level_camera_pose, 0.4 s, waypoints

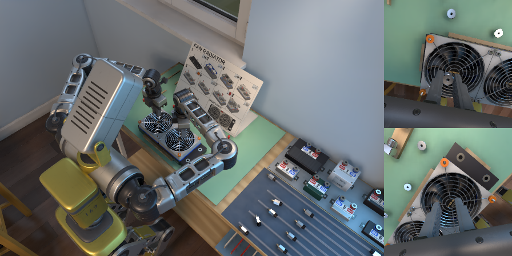R -34 1032 787, -1 100 -1, 9 -1 -100, 26. L -159 1030 897, 1 100 0, 71 0 -70, 18. Base. Camera 1938, 0 79 62, 100 0 0
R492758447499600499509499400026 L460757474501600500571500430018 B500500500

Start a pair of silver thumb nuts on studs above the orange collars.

R495760464500600500581500441026 L450757472500600500600500506000
